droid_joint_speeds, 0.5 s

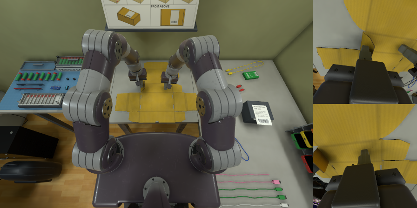R joints -12 44 22 82 19 31 -5, 494 -59 815, 0 17 -98, 1 -98 -17, 0. L joints -9 37 23 85 10 34 1, 488 95 850, 0 -10 -99, 1 -99 10, 0. Torso joints 679. Base. Head 0 63. Camera 4 0 1534, 45 0 -89, 0 -100 0

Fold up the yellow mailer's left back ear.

[0.00, 0.00, 0.00, 0.00, 0.00, 0.00, 0.00, 1.00, -0.06, 0.13, 0.05, -0.08, 0.14, -0.11, -0.07, 1.00, 0.000, 0.000, 0.000, 0.000, 0.00, 0.00]
